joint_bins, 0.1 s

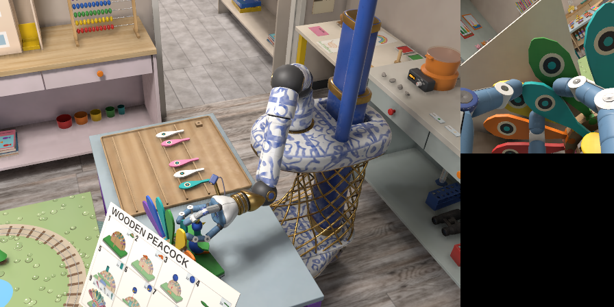R joints -55 55 -2 92 47 -65 134, 606 460 183, 98 21 2, 10 -38 -92, 35, tips 0 -25 146, 24 13 146, -21 12 146. Torso joints 481. Base. Camera 835 1339 1140, -29 -73 -62, -94 35 2

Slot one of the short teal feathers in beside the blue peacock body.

128 129 128 128 128 128 129 36 128 128 128 128 128 128 128 128 128 128 128 128 128
